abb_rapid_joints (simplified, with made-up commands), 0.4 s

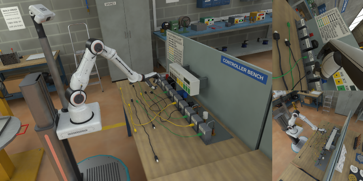R joints -24 30 115 19 -35 -32, 726 259 135, 59 -17 -79, 64 69 34, 3, tips 24 49 154, 25 85 157, 9 62 105, -14 57 94, -30 55 84. Torso joints 546. Base. Camera 279 -1170 912, 15 87 -47, 97 -22 -11
MoveAbsJ [-23.8,30.2,114.9,19.1,-34.9,-32.1], v10, fine, tool0;
g_MoveTo 3.2;
Set_thumb [23.9,48.7,154.3];
Set_index [25.5,84.6,157.1];
Set_middle [9.0,61.9,105.3];
Set_ring [-14.0,57.2,93.9];
Set_little [-30.5,55.4,84.3];
Set_torso [546.4];
Set_base [0.0,0.0,0.0];

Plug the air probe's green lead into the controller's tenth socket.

MoveAbsJ [-32.3,32.8,106.5,45.8,-30.2,-39.3], v300, fine, tool0;
g_MoveTo 2.8;
Set_thumb [23.9,48.8,154.3];
Set_index [25.4,84.2,157.0];
Set_middle [8.7,61.9,104.9];
Set_ring [-14.0,57.5,93.3];
Set_little [-29.4,55.7,84.4];
Set_base [-0.1,0.0,0.0];
